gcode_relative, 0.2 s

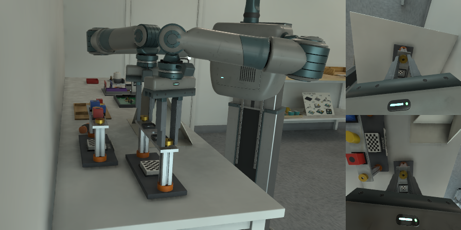R 560 -123 150, 0 -1 -100, -69 72 -1, 27. L 709 78 151, 0 0 -100, 94 -33 0, 29. Base. Camera 1401 563 427, -80 -55 -24, -57 82 5

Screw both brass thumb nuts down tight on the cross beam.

T1 G91 G1 X0.0 Y-0.1 Z0.0 A0.4 B-0.3 C-23.5 S15.9
T2 G91 G1 X-0.3 Y0.0 Z0.0 A0.0 B0.0 C-23.6 S15.9
